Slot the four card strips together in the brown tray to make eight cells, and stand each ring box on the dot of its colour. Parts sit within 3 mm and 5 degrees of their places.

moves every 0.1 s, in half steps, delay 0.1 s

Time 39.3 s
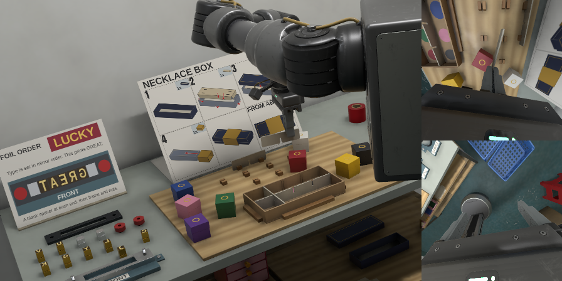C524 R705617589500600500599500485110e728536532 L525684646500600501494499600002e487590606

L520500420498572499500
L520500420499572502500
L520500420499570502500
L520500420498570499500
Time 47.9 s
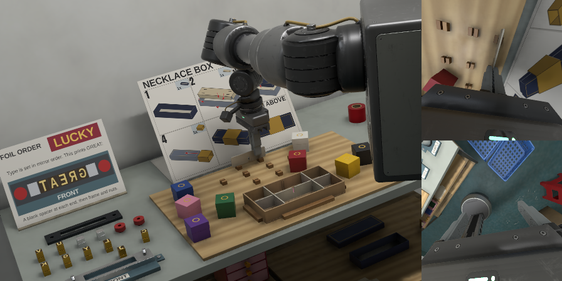C524 R705617589500600500599500485110e728536532 L501699663500600500459500591002e493604608

L510414466500520500500
L523440433498544499500
L529472409498564499500
L533490404498570499500
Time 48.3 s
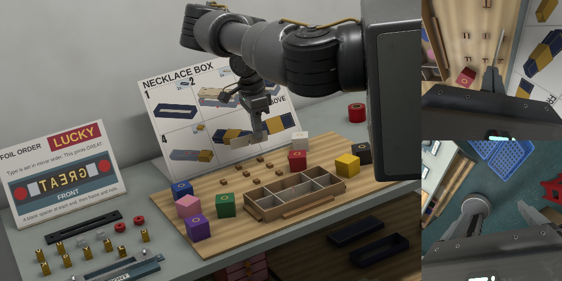C524 R705617589500600500599500485110e728536532 L505684651500600501486499599002e479591601

L534498405498570499500
L533500407498570499500e466488472
L533500407500572500500e471488476
L534502405500570500500e479490481
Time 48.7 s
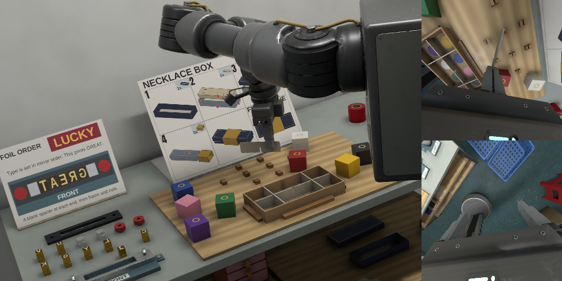C524 R705617589500600500599500485110e729536532 L512684631500600501537499593002e470588595

L534502405498570499500e486498486
L533502404497570501500e489502491
L530506407498568499500e494506494
L531516410498566499500e503512502
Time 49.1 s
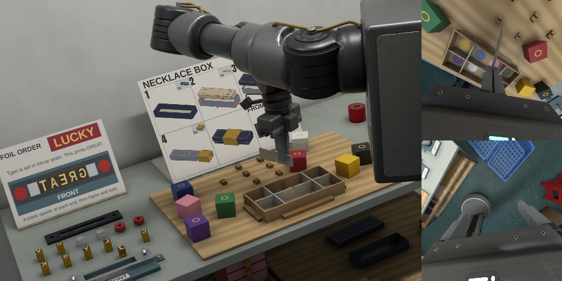C524 R705617589500600500599500485110e728536532 L518684611500600501578500563002e468588592

L525530426498550499500e507520507
L518542452500528500500
L510538478500510500500
L503524492
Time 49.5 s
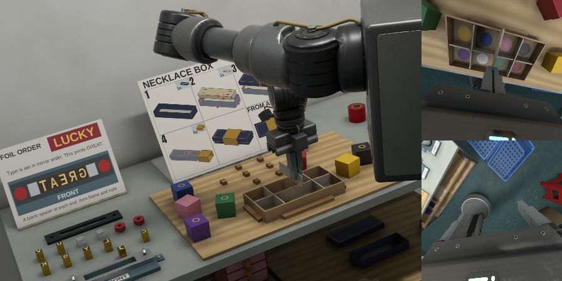C524 R705617589500600500599500485110e728536532 L522692600500600500591500542002e470593594

hold
L498502499
hold
L500500500
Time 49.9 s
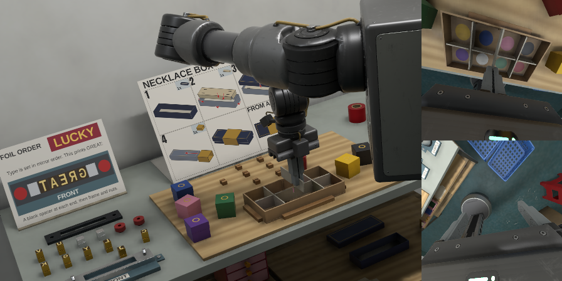C524 R705617589500600500599500485110e728536532 L522693599500600500591500542002e470594594

hold
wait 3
L500502500
L502506501
L502510501
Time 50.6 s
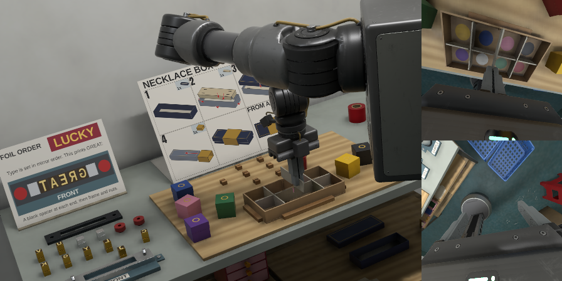C524 R705617589500600500599500485110e728536532 L522693599500600500591500542002e470594594

L500512500
L500512500
L500510500
L500510500
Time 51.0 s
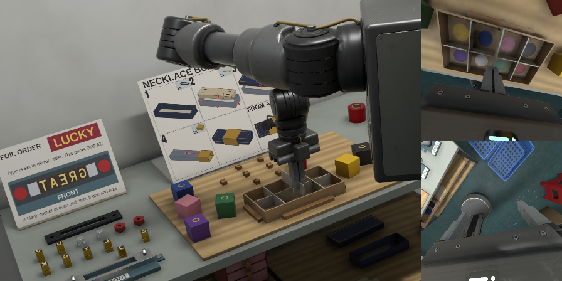C524 R705617589500600500599500485110e728536532 L523696600500600500591500542002e470596595

L500512500
L500512500
L500512500
L500512500
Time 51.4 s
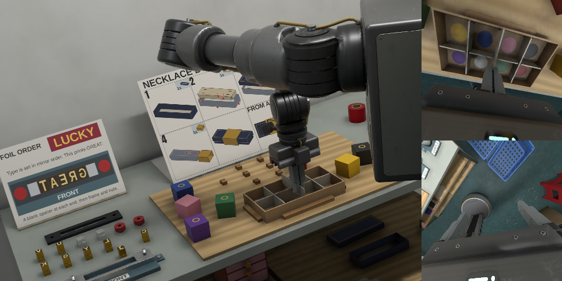C524 R705617589500600500599500485110e728536532 L523699600500600500591500542002e470598595

L500512500
L500510500
L500510500
L500512500
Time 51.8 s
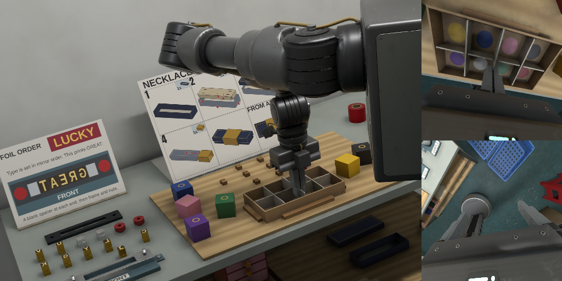C524 R705617589500600500599500485110e728536532 L523701600500600500591500542002e471600595

L500510500
hold
hold
L500500500500500500540
L500500500500500500540
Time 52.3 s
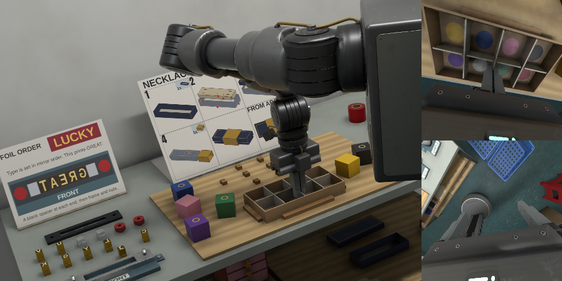C524 R705617589500600500599500485110e728536532 L523702600500600500591500542002e471601595

L500500500500500500540
L500500500500500500540
L498500499500500500539
hold
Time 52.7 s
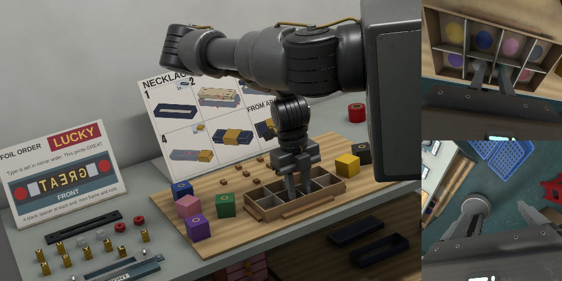C524 R705617589500600500599500485110e728536532 L523702600500600500591500542044e471601595

L501500498
hold
hold
L500488500
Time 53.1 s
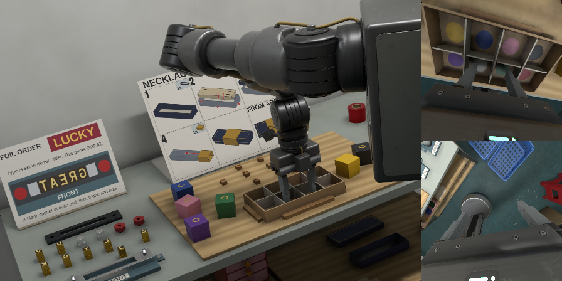C524 R705617589500600500599500485110e728536532 L523702600500600500591500542062e471601595

L500472500
L490450501
L477428502500498500500
L444432501500492500500e448450451
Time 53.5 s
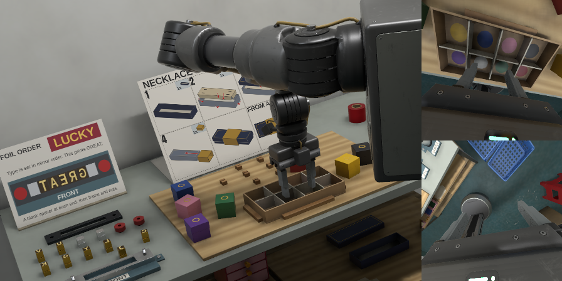C524 R705617589500600500599500485110e728536532 L521695600500600500591500542062e467594592

L408456501500484500500
L384484502500482500500
L375496504500480500500
L377500505500480500500
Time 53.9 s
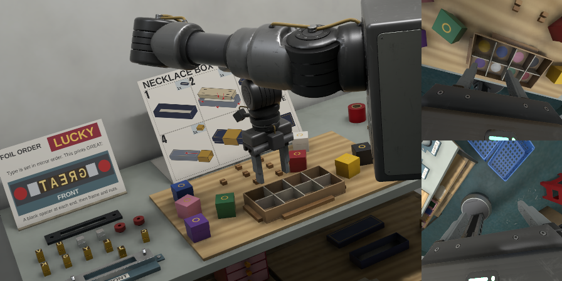C524 R705617589500600500599500485110e729536532 L502687600500600501586499552062e451591573

L380500504499480502500
L380500504499480502500
L380500504500480500500
L382502504500482500500
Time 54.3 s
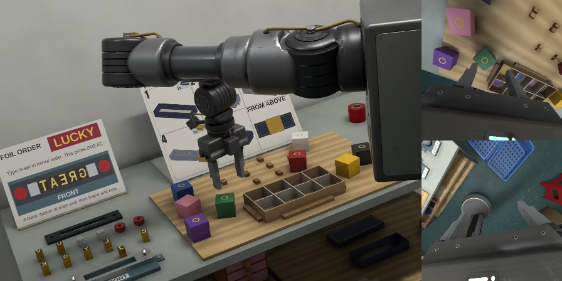C524 R705617589500600500599500485110e729536532 L476687602501600500577500564062e442593556

L397506504502486501500
L424510502501490503500
L453512502
L479510503
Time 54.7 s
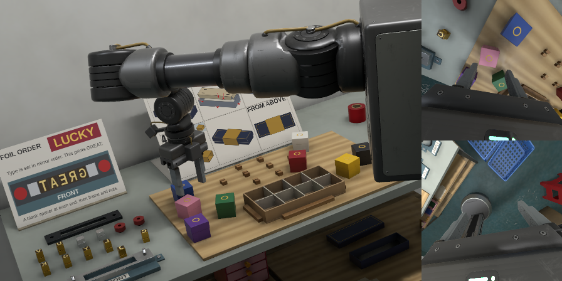C524 R705617589500600500599500485110e729536532 L456688602501600500571500571062e440594550

hold
L500500500
hold
hold
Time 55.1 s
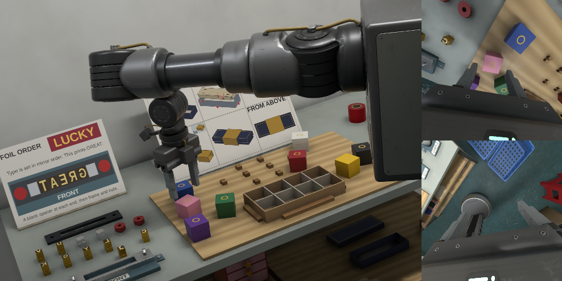C524 R705617589500600500599500485110e729536532 L455689602500600500571500571062e440595550

hold
L502510501
L501520503
L499532502
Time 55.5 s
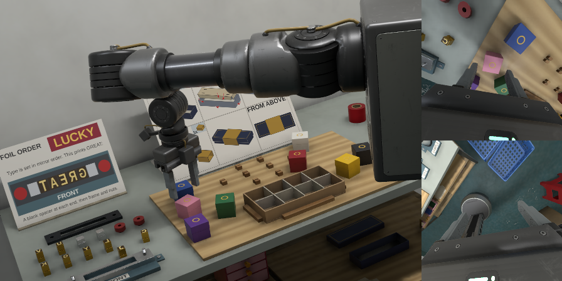C524 R705617589500600500599500485110e728536532 L455691602500600500571500571062e440595551

L499538502
L500532500
L500522500
L500510500
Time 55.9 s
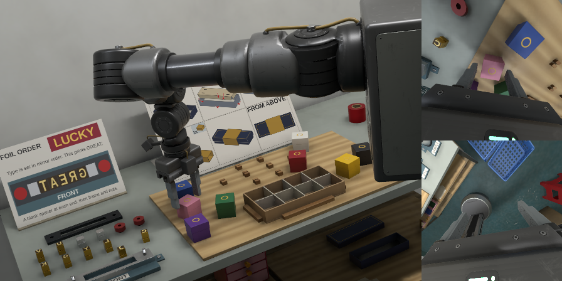C524 R705617589500600500599500485110e728536532 L455697603500600500571500571062e441596553

hold
hold
L500500500500500500481
L500500500
